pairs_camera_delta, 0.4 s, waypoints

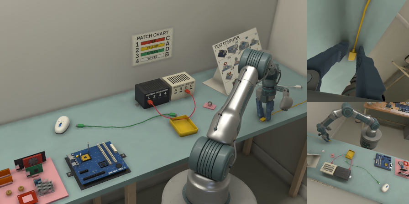R 565 77 1836, 8 90 44, 64 29 -71, 27. Base. Camera 1909, 2 -83 -56

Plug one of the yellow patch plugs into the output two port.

position x=+0 y=+4 z=+3 grip=-26 | base forward=+0 left=+0 turn_left=+0.0
